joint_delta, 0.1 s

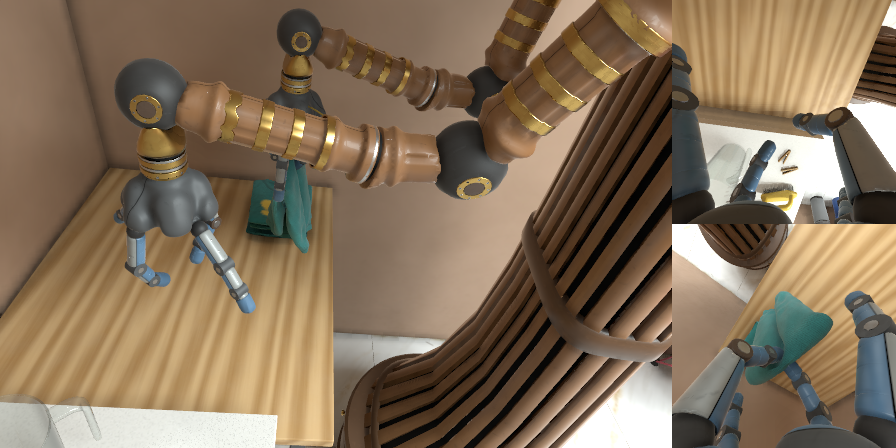R joints -5 3 -11 106 -3 -109 15, 544 -134 307, 2 -6 -100, 100 -1 2, 4, tips 0 -13 174, 115 0 177, 1 10 172, -116 0 177. L joints -39 22 49 91 -17 -104 48, 653 225 313, 0 0 -100, -49 -87 0, 43, tips 0 31 179, 146 0 157, 0 -31 178, -146 0 157. Torso joints 762. Camera 415 692 827, 1 -77 -63, -99 -10 12

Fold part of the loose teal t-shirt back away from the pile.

R502503506496489498563496t500504497i501500500m500494496r500500500 L500500500500500500500501t500500500i499500501m500501500r500500500
